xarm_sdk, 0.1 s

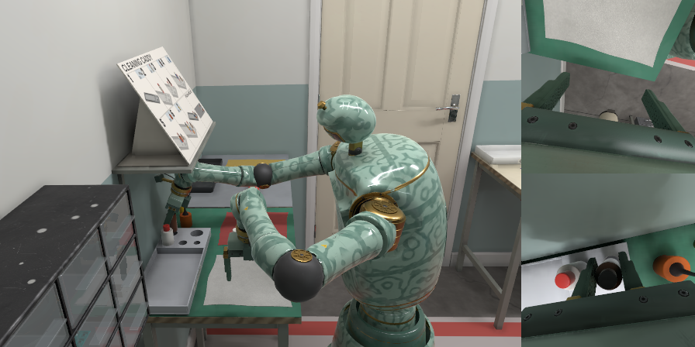R 753 -164 87, 42 -2 -91, 0 -100 2, 32. L 434 208 125, 0 -1 -100, -100 -1 0, 110. Base. Camera 362 1092 788, 4 -92 -39, -100 -4 -3
right.set_servo_cartesian([752.8, -163.8, 86.8, 178.9, -24.8, 0.6])
right.set_gripper_position(249)
left.set_servo_cartesian([433.7, 207.7, 124.9, 179.8, -0.3, -89.5])
left.set_gripper_position(850)
base.move(0.0, 0.0, 0.0)

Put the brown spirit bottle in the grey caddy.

right.set_servo_cartesian([753.3, -163.5, 83.9, 179.0, -24.7, 0.6])
right.set_gripper_position(205)
left.set_servo_cartesian([433.5, 207.7, 125.0, 179.8, -0.3, -89.5])
base.move(-0.1, 0.0, 0.0)
